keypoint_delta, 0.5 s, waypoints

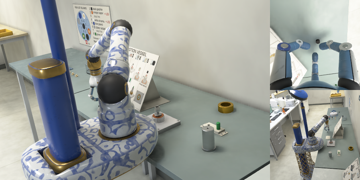R -268 667 1683, 0 100 6, -96 -2 29, 27, tips 0 -23 133, 18 11 132, -18 11 133. Base. Camera 715, -4 35 93, 99 12 0

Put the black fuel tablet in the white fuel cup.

R489507515498500488507502485t500502500i500500500m500500500 B500500500
